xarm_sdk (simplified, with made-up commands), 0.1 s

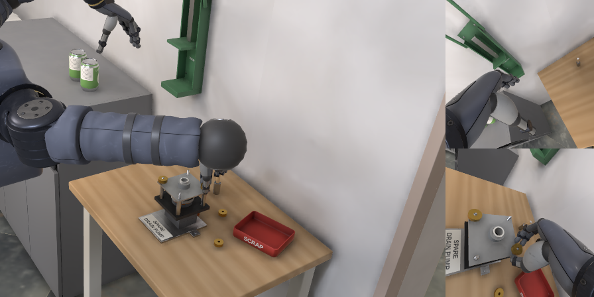R 536 -179 132, 0 -1 -100, 65 76 0, 27, tips 15 26 124, 23 68 125, 7 68 125, -10 42 64, -21 39 59. L 478 181 403, 0 0 -100, -100 0 0, 96, tips 15 12 123, 21 -106 124, 4 -106 125, -13 -107 122, -28 -104 102. Camera -303 -1082 958, 61 62 -50, 76 -64 12
right.set_servo_cartesian([536.4, -179.3, 132.4, -179.9, 0.4, 139.8])
right.set_gripper_position(242)
right.move_thumb(15.2, 25.8, 124.4)
right.move_index(23.3, 68.4, 125.3)
right.move_middle(6.6, 67.9, 124.9)
right.move_ring(-9.9, 41.6, 64.2)
right.move_little(-21.5, 39.1, 59.1)
left.set_servo_cartesian([478.4, 180.9, 402.6, 179.9, 0.0, -90.0])
left.set_gripper_position(850)
left.move_thumb(15.1, 12.0, 123.1)
left.move_index(21.1, -105.7, 124.2)
left.move_middle(4.0, -106.2, 125.3)
left.move_ring(-12.5, -106.9, 121.5)
left.move_little(-28.1, -104.4, 102.2)

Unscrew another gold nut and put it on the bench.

right.set_servo_cartesian([535.6, -178.1, 132.8, -179.6, 0.0, 128.8])
right.set_gripper_position(237)
right.move_thumb(15.4, 25.9, 124.4)
right.move_middle(6.5, 67.5, 124.9)
right.move_ring(-9.9, 40.6, 65.2)
right.move_little(-21.2, 39.1, 58.8)
left.set_servo_cartesian([478.4, 181.0, 402.9, 179.9, 0.0, -90.0])
